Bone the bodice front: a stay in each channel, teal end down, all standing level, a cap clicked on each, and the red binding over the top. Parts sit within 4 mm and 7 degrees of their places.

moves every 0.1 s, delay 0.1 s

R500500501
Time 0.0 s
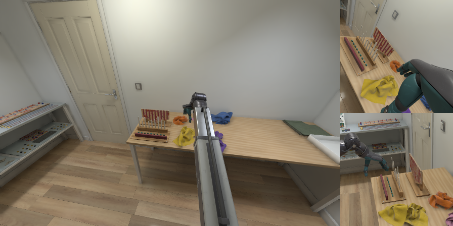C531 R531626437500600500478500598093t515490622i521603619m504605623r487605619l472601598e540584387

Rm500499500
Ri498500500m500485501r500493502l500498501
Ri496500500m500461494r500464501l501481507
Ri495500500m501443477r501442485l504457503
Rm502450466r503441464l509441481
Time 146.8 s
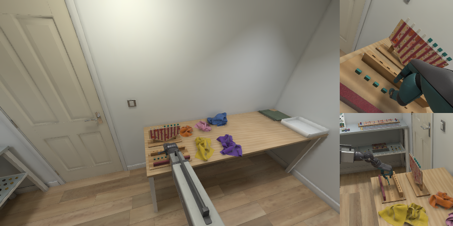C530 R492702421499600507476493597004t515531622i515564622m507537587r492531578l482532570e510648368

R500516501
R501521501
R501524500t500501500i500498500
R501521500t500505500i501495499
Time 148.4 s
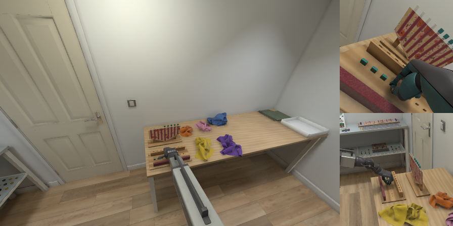C530 R492715421499600507476493597000t515540623i516563622m506537587r491531578l482532570e510659368

Ri500501500
Ri499504501
hold
Ri500501500
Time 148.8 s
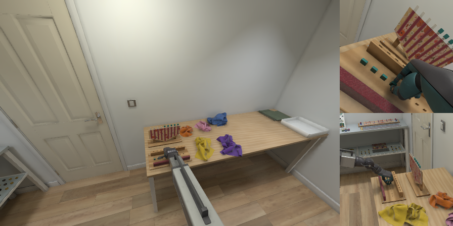C530 R492715421499600507476493597000t516540623i515565623m506537587r491531578l482532570e510659368

Ri500497500
Ri500498500
Rt499502499
Ri500498500
Rt500501499i501496499
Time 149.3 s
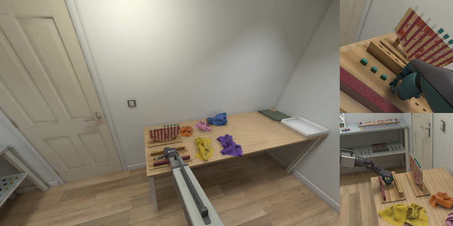C530 R492715421499600507476493597000t515540623i516563622m506537587r491531578l482532570e510659368

Ri501495499
hold
Rt500510496i500499500m500499499r500500499l501500500
Rt502523488i502485495m500498496r500499496l501500497
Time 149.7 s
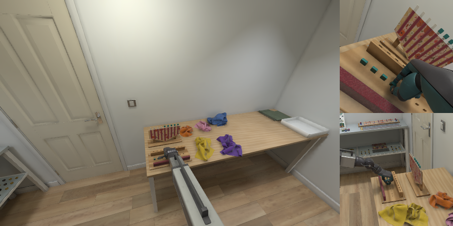C530 R492715421499600507476493597000t516540622i516560622m506537587r491531578l482532570e510659368

R501492500t504530483i505475490l502499496
R501481500t502523488i504479492m500498496r500499496l502499496
R500468503t501521491i503482494m500498496r500499496l502499496
R499458507t501519492i502485495m500498496r500499496l501499496
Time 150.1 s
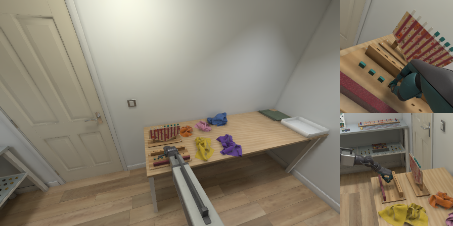C530 R492707421499600507476493597000t516543621i519559622m506536584r492530574l483531565e510652368

R498455514t502517493i500486496m500498496r500499496l501499496
R496456521i501487496m501498496r500499496l501499496
R494459527t502515494m501498496r500499496
R493461531i501489496m500499496r500499496l500500498
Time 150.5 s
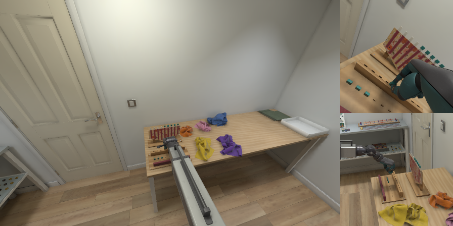C530 R490687429499600507476493597000t515542622i516559622m506536582r492529569l484530560e508636376

R493462533r500499496l500501499
R493463533m500499496r500500496l500501499
R493463533m501499496l500501499
R492463533
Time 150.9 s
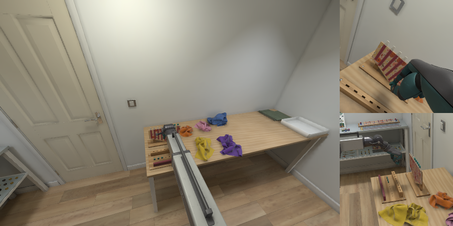C530 R487670444499600507476493597000t515542622i517559622m506536578r492528566l483530557e505622390

R492465534i501490497m500499496r500500497
R492468537t502515493m500499496
R491479540m500499496
R490491542m500499497r500501498
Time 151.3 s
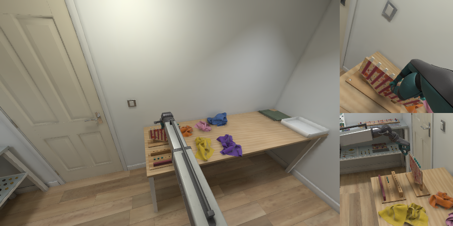C530 R483657460499600507476493597000t515542622i516559622m507535574r492528565l483531557e500610407

R493503533
R496512519m500499497l501500500
R499511507
R500505502
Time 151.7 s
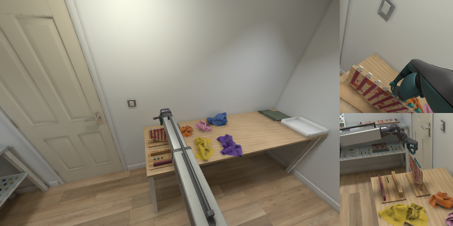C530 R480659470499600507476493597000t515542622i516559622m507534572r493529564l483531557e498612416

Rt503514494m500499498
hold
hold
hold
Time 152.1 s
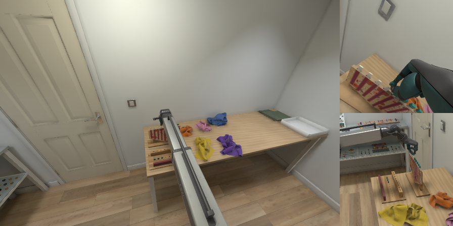C530 R480660470499600507476493597000t516542622i516559622m507533571r493529564l483531556e498613416

hold
R501504499500501500500
R502508498500502500500
R501510499500502500500
R501509500
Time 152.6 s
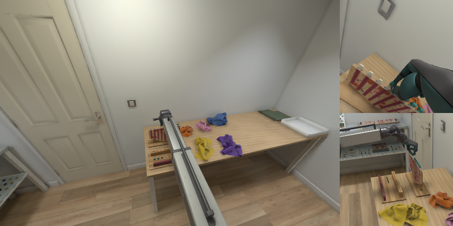C530 R480662469499600507477493597000t516542622i516559622m507533571r493529564l483531556e498614415

R501505501
hold
hold
hold
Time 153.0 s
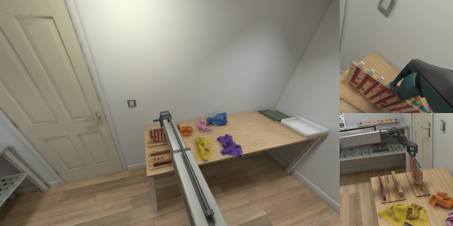C530 R481664469499600507478493597000t516542622i516559622m507533570r493529564l483531556e498617415

hold
hold
hold
R501499500
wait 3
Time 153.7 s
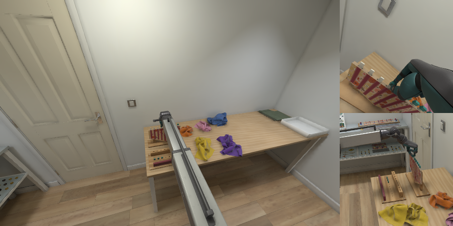C530 R481664469499600507478493597000t516542622i516559622m507533570r493529564l483531556e498616415

hold
R501505500t503523489i503480493m500500501l500500502
R501509500t505534479i506468485
R500510501t506534479i507467484m500499500r499500499
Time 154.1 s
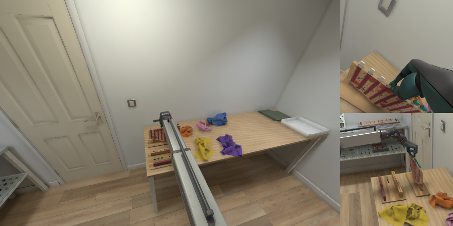C530 R481666469499600507478493597000t516543622i516559622m507533571r493529564l483531557e498617415

R500509500t506537478i508465482l501500500
R501508500
Ri507465482m500500499
hold
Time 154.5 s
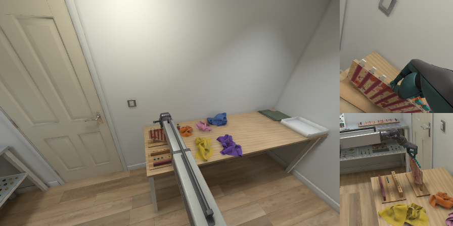C530 R480667469499600508478492597000t515545622i516560622m507533571r492529564l483531557e498619415

hold
R501503501t502518491i503480493
R501499500500500500500t500499500i500499500m500499500r500500501l500500501
R501499500i500501500m500499500r500500501l500500501
R501499500m500499500r500500499l501500500
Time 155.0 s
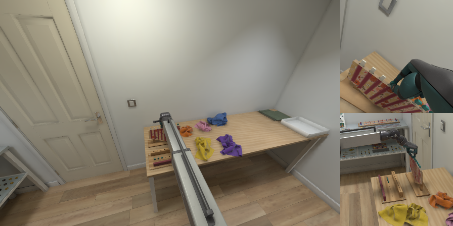C530 R481666469499600508478492597000t515543622i516562622m507533571r492529565l482531557e498619414

Rt500500499m500500499r500500499l500500499
Ri500501500
Rt500495500i499504501m500500501r500500501l500500501
R501498500t500486500i499508501m500500506r499501506l500500502
R501489498t500484500i499510500m500501506l500501507
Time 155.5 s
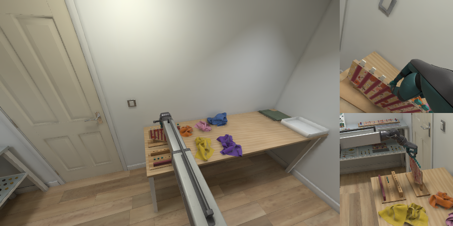C530 R481666469499600508478492597000t515537622i515566623m507533573r492529566l482530557e498618414

R501480493499500500500t500495500i500501500m500502510r499502509l500500510
R502482478499499500500i500497499m500502506r500502508l500501509
R504491461500498500500i501495499m500501503r500500505
R505504454500498500500i500496500m500501503r500501503l500502504
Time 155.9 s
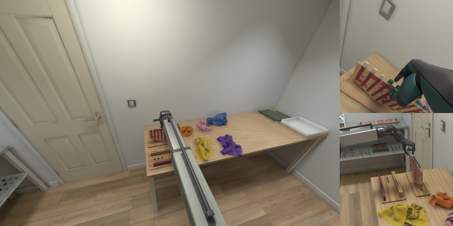C530 R482660459499600508477492597004t516531622i515566622m507535582r491531576l482531568e499613405

R504516455m500501503
R503528460499499500500i500498500l500501502
R503535464m500501503
R502536466
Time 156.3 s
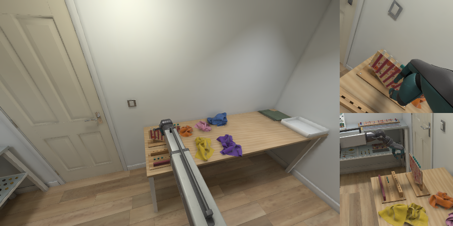C530 R483670441499600507475492597003t516532622i516564622m507536585r491532578l482532570e502622387

R502537466
R502537467
R502538468
R502540473
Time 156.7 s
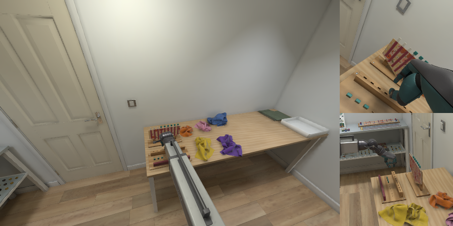C530 R484687425499600507475492597003t516532622i516564622m507536587r491532578l482532570e503636372

R502539480
R501532489
R501523496
R501512499
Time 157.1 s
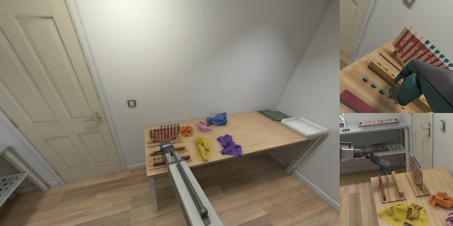C530 R484701419499600507475493597003t516532622i516564622m507536587r491532578l482532570e503647367

hold
hold
hold
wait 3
R500508501
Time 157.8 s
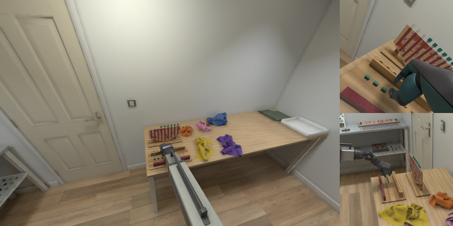C530 R484702419499600507475493597003t516532622i516564622m507536587r491532578l482532570e503648367

R500516502
R500522502
R500524501t500501500i500501500
R500521501t499504500i500498500
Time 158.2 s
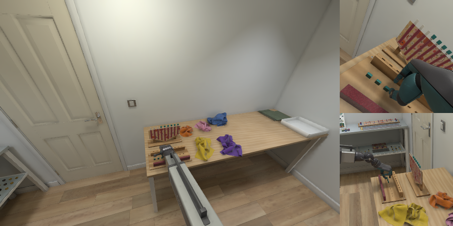C530 R484708419499600507475493597003t516532622i516564622m507536587r491532578l482532570e503653367

R500514501i500499500
R500507499t500504500
R501502498t500504500i500498499
Rt500504500i501496499
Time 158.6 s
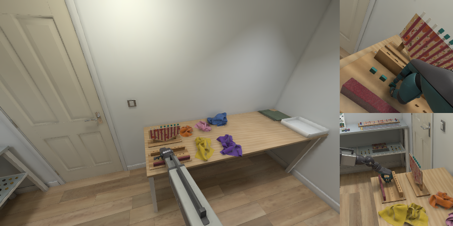C530 R484715419499600507475493597000t515536622i516563622m507537587r491532578l482532570e503658367

Rt500504500i500499500
Rt500504500i499504501
Rt500504500i499504501
Rt500504500i500499500
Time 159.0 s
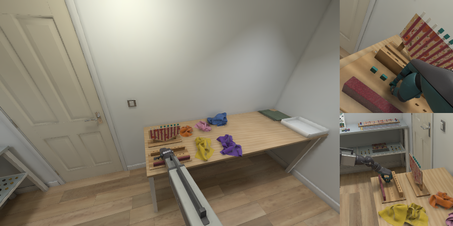C530 R484715419499600507475493597000t515540622i516563622m507537587r491532578l482532570e503658367

Ri501496499
Rt500504499i501495499
hold
Rt500508496i499502500
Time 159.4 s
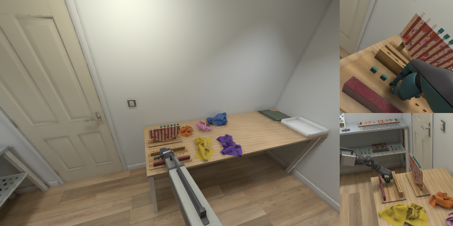C530 R484715419499600507475493597000t515540623i516560622m507537587r491532578l482532570e503658367

Rt502522489i502487496m500498496r500499496l501499498
Rt504533481i505472489l501499496
R500498500i505471488m500498496r500499496l502499496
R500489500t503526486i504478492m500498496r500499496l502500496
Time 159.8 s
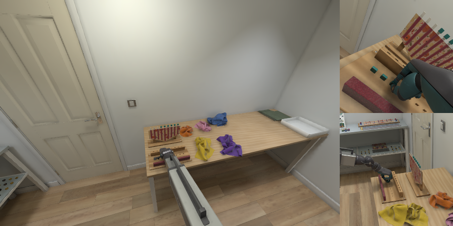C530 R484715419499600507475493597000t516543621i516559622m506537585r491531575l482532567e503658367

R501478501t502522488i503482493m500498496r500499496l501500496
R500465504500501500500t502520490i503485495m500498496r500499496l501499496
R499456508t501518492i502487496m500498496r500499496l501499496
R497455515t501515493i501488496m500498496r500499496l501500496
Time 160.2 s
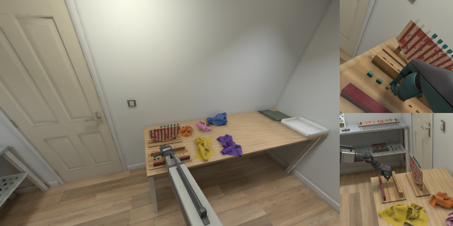C530 R484703420499600507476493597000t516544621i517560622m506537582r492530571l484531562e503646368

R496457523t501514494i501488497m500499496r500499496l500500497
R494460529m501499496r500499496
R493461532t501513495m501499496r500500496l500500499
R493463532t501516494i502486496m500499496r500500496
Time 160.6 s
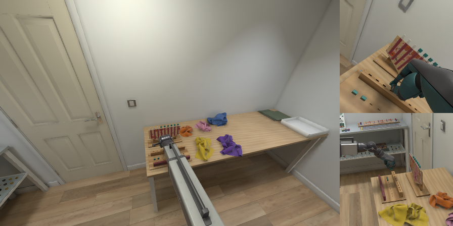C530 R481684430499600507476493597000t516543621i516560622m506536579r492528567l483531558e500631379

R493463532i502487496m500499496
R493463533
R493464533m500499496
R492466534
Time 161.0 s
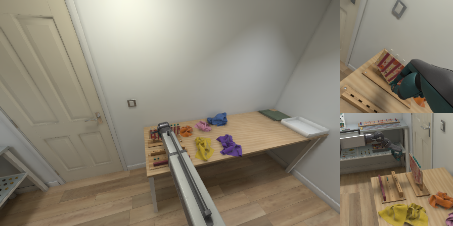C530 R478669443499600507476493597000t515544622i516560622m506536577r492528565l483531557e497621389

R492470537t501515494
R491481541m501499498
R491494540m501499498
R493506529
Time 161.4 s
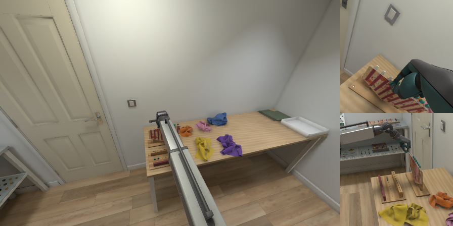C530 R474656461499600507476493597000t515544622i516560622m507535574r492528565l483531557e492610410

R497512514
R500509505
hold
hold
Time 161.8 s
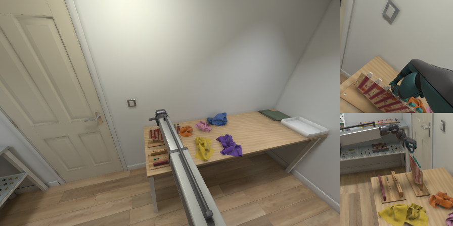C530 R472660467499600507476493597000t515544622i516560622m507535574r492528565l483531557e491613414

hold
R500500500
hold
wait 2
R501504501500501500500
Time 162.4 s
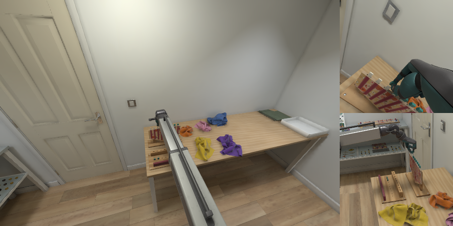C530 R472660467499600507476493597000t515544622i516560622m507535574r492528565l483531557e491613413

R501509500500502500500
R500510500
R500509501500501501500
hold
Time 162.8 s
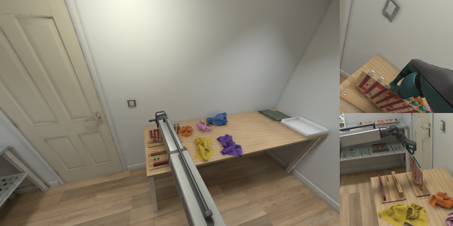C530 R472664467499600507478493597000t515544622i516560622m507535574r492528565l483531557e491616413

R501501500
Rt502515494m500498498
hold
Rt503518492i503483495r500501498
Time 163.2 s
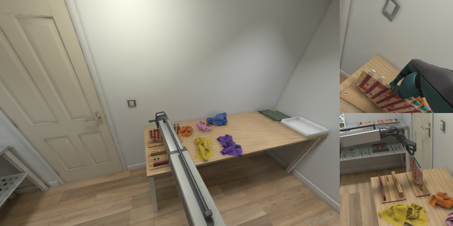C530 R472664467499600507478493597000t515543623i516560622m507534573r492528565l483531557e491617413

R501504501t505530483i506471488l501500502
R501508501t506535478i507465483
R501510500t506537477i507464482m500499498l500500501
R500510500t506538477m500499497
